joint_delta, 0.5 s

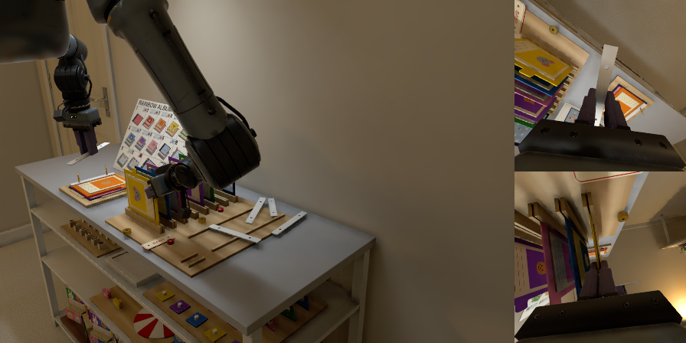R joints -2 35 -35 96 -35 -1 14, 372 -56 124, 31 81 -50, -93 36 0, 6. L joints 73 40 -99 111 -73 -25 159, 407 173 212, 11 0 -99, 0 100 0, 19. Torso joints 634. Base. Camera -504 -688 555, 88 33 -34, 34 -94 -1

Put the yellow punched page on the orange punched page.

R494505504518504486507494 L500499500499500500501497
